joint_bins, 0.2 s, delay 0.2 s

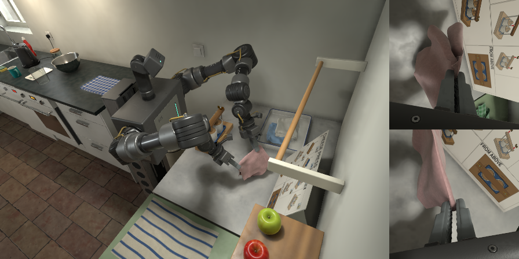R joints 120 2 -117 133 -67 -31 -17, 485 -52 160, 62 17 -76, 68 -60 42, 8. L joints 113 17 -104 111 -65 -5 58, 546 49 192, 38 -22 -90, 71 -55 43, 3. Torso joints 671. Base. Camera 710 -715 1026, -40 64 -66, 90 41 -14

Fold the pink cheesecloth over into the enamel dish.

118 134 129 129 136 105 123 14 146 114 115 126 125 140 129 8 128 128 128 128
